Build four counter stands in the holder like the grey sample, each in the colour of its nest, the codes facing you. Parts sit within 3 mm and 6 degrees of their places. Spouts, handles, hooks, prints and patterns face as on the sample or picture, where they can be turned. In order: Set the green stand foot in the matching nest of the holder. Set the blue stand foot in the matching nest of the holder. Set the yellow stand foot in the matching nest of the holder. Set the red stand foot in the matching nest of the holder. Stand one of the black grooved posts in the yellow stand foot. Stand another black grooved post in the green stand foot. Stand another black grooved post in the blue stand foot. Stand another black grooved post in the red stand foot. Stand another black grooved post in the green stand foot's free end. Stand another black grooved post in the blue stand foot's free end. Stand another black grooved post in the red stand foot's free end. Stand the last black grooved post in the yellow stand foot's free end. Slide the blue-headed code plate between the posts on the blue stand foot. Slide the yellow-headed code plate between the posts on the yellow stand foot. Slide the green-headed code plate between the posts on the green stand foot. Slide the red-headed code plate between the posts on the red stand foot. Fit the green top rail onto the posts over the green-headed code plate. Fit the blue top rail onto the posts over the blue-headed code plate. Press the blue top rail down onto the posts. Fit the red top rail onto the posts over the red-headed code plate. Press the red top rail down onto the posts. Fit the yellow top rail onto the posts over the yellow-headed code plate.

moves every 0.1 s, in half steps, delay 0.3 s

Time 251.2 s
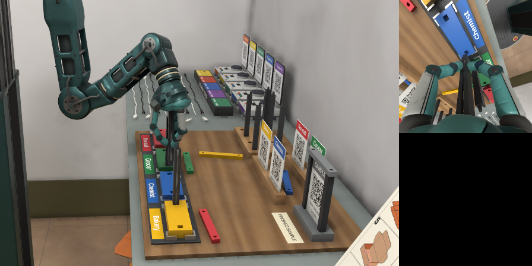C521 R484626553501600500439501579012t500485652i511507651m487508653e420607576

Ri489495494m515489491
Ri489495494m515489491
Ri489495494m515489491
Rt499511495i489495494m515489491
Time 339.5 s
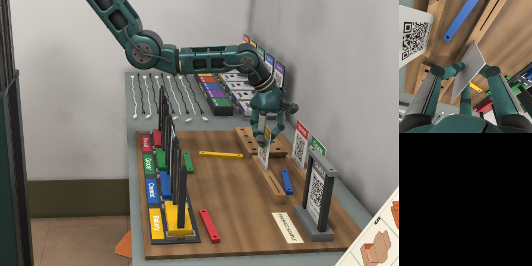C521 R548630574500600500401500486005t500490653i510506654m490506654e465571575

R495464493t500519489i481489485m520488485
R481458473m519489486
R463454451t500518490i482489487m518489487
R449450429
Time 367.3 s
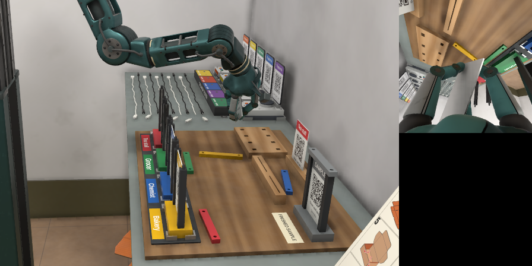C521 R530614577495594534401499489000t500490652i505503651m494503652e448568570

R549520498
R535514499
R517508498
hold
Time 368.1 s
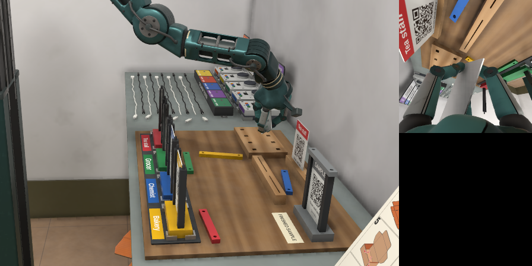C521 R547621576493594535401496488000t500490652i505503651m494503652e471552566

R500526500e500524500
R500540500e502536501
R500550500e504538500
R502548501e504538500
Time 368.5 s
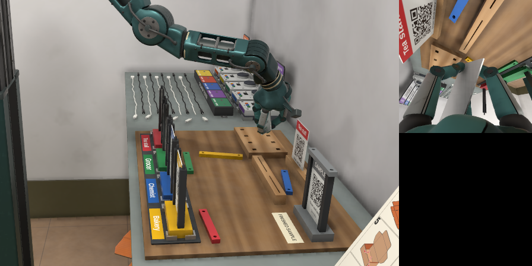C521 R547623576493594534401497488000t500490652i505503651m494503652e471553566

R502540501e500540500
R500538500e500542500
R498536499e497544501
R498524499e496542500
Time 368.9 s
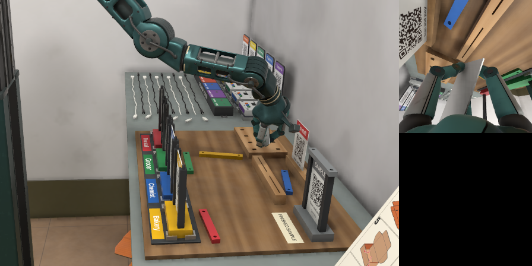C521 R547633577493594535401497488000t500490652i505503651m494503652e471561566

hold
R500500500
hold
hold
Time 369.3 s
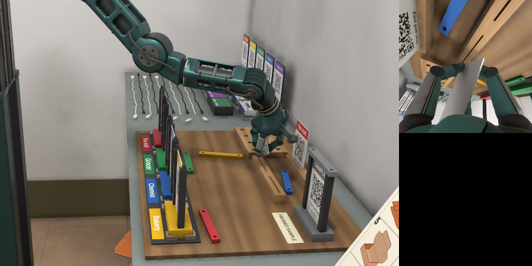C521 R547640576493594535401497488000t500490652i505503651m494503652e471570566

hold
R500504500
R500506500
R499506502
R499506502
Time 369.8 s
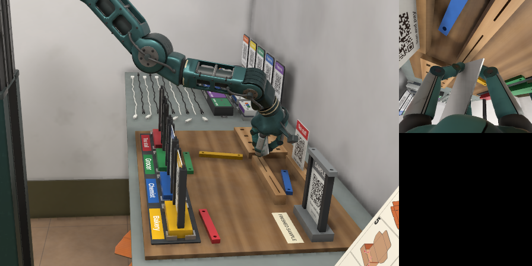C521 R547639576493594535401497488000t500490652i505503651m494503652e470571566

R500506500
hold
R502504501
R502506501
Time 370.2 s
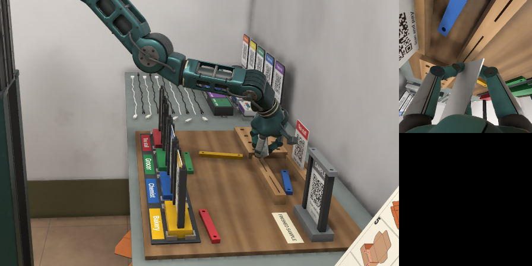C521 R547641577493594535401496488000t500490652i505503651m494503652e471571566

R500506500i482490487
R498506499
hold
hold
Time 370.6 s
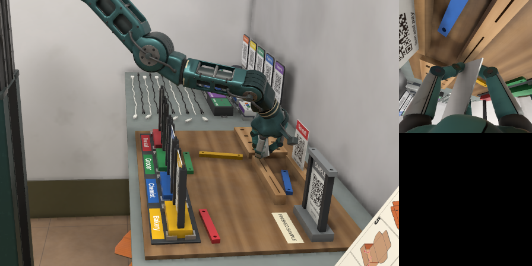C521 R547641577493593535401497488000t500490652i505503651m494503652e471570566

R500508500
hold
hold
R500504500
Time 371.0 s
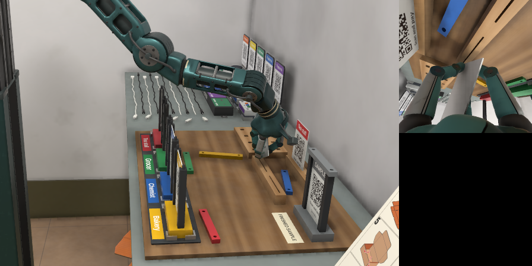C521 R547641577493593535401497488000t500490652i505503651m494503652e471570566

R500500500
R500500500
hold
hold
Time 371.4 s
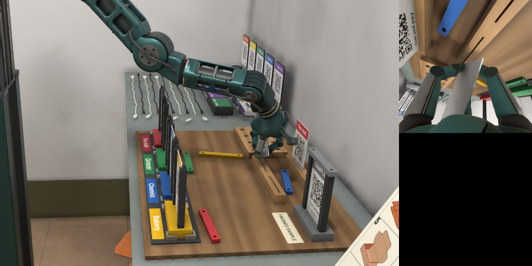C521 R547641577493593535401497488000t500490652i505503651m494503652e471570566

R502502501
hold
hold
hold
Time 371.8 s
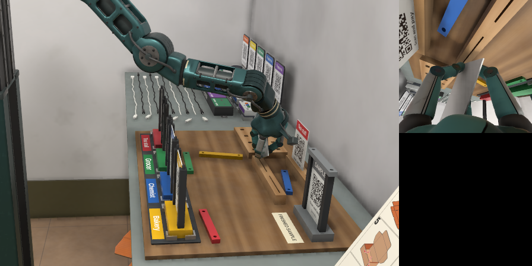C521 R547641577493594535401497488000t500490652i505503651m494503652e471570566

R500500500
hold
hold
R500502500
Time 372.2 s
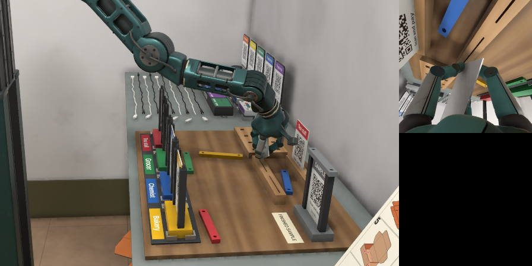C521 R547641577493594535401496488000t500490652i505503651m494503652e471570566

R500504500
hold
R500502500
hold
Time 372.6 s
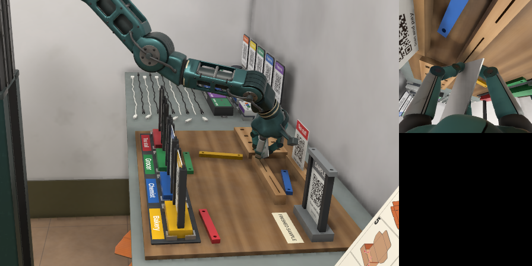C521 R547641577493594535401497488000t500490652i505503651m494503652e471570566

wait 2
R500502500
R500504500
R500506500
R500508500
R500506500
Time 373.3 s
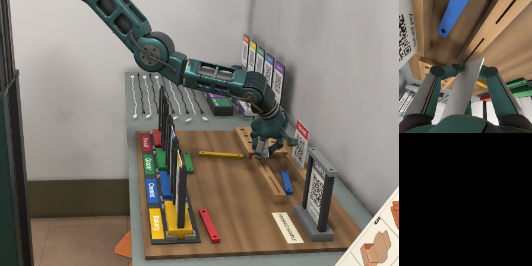C521 R547642577493594535401497488000t500490652i505503651m494503652e472570566

R500504500
hold
hold
hold
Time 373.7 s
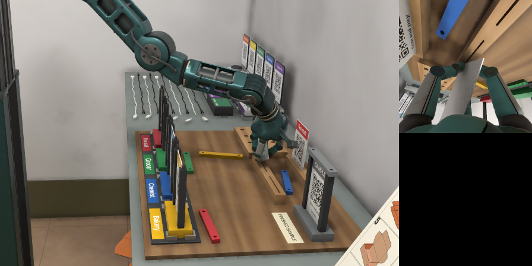C521 R547643577493594534401497488000t500490652i505503651m494503652e472569566

Rt500509496i490495494m510494494
Rt500499500i499500500m501500500
Ri501500500m499500500
Rt500499500i501501500m499501500
Rt500499499i502501499m498501499
Rt500498499i502501499m498501499
Rt500491499i509505500m491505499
Rt500491500i512507501m488507500
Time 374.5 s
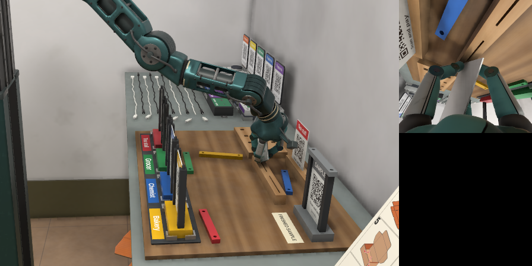C521 R547644577493594535401497488003t500488653i507504652m492505652e472569566

Rt500494500m490506500
Ri505503501m496502501
hold
hold
